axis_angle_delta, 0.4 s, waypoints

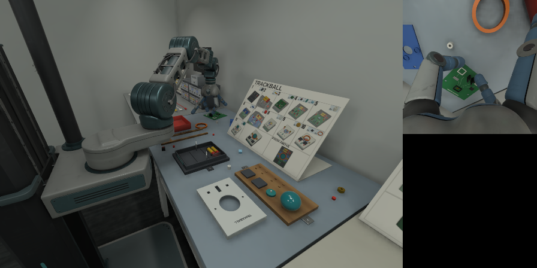R 602 346 865, -1 -1 -100, -18 98 0, 34, tips 0 -26 157, 124 0 138, 0 26 157, -124 0 138. Base. Camera 118 -572 1224, 37 81 -45, 90 -43 -2

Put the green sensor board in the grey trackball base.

position: 3.7 4.8 -1.4; rotation: 0.17 -0.24 0.95 1.5; gripper: 3.4; thumb: 0.0 0.0 0.0; index: 0.0 0.0 0.0; middle: 0.0 0.0 0.0; ring: 0.0 0.0 0.1
base: 0.0 0.0 0.0
